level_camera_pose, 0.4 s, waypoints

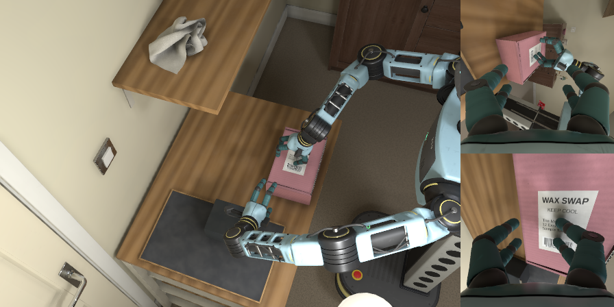R 112 1410 815, -35 93 13, 88 37 -31, 54, tips 19 -35 131, 19 35 131, -19 35 131, -19 -35 131. L 24 1326 613, 39 42 82, 15 -91 40, 89, tips 18 53 131, 19 -53 131, -19 -53 131, -19 53 131. Base. Camera 1517, -6 86 50, 100 7 0
R528852454465593513588537469054t500500500i500500500m500500500r500500500 L506831403539542582515409540089t500500500i500500500m500500500r500500500 B500500500

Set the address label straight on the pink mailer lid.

R528853453465593513587538469054m500501500 L506831404539542582515409540090
